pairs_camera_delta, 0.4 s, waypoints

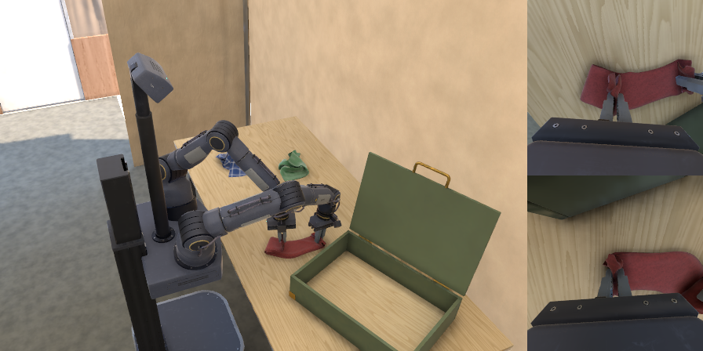R 229 265 1968, -12 84 52, -84 19 -50, 8. L 76 257 1911, 7 80 59, 100 -7 -2, 6. Base. Camera 1387, 0 -81 -59

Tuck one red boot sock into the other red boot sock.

R: position x=+0 y=+2 z=+1 rotation rx=+0.0 ry=+0.1 rz=-0.1 grip=-3 | L: position x=+9 y=+17 z=+13 rotation rx=-0.1 ry=-0.9 rz=+0.5 grip=+12 | base forward=+0 left=+0 turn_left=+0.0
